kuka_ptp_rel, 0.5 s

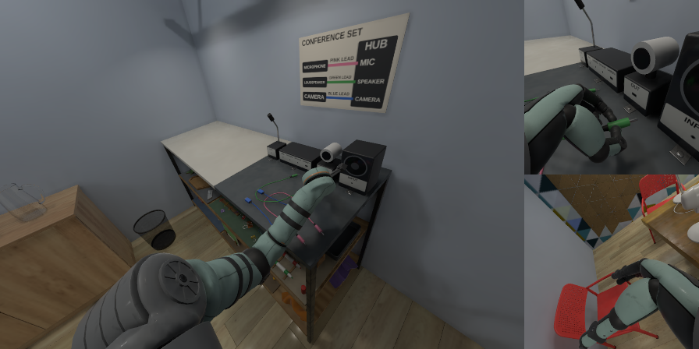R joints 144 16 26 144 -74 -123 43, 149 -401 454, 91 -30 -29, -39 -83 -39, 81, tips 13 -10 103, 18 89 104, 3 90 105. L joints 40 20 6 99 18 -102 123, 643 353 66, 65 -15 -74, -22 -98 0, 1, tips 14 -27 90, 16 -44 92, 5 -37 54. Torso joints 187. Base. Head 49 27. Camera 159 70 503, 48 67 -56, 74 -65 -15

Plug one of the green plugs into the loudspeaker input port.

R: PTP_REL {A1 0.33, A2 0.05, A3 -0.15, A4 -0.27, A5 -0.10, A6 -0.06, A7 0.07}
L: PTP_REL {A1 12.46, A2 -9.00, A3 -4.30, A4 -22.06, A5 -15.61, A6 -4.66, A7 19.45}
L: GRIP(0.0)
L: SET_middle({middle_x 0.0, middle_y -1.0, middle_z -0.6})
SET_torso({t1 -0.9})
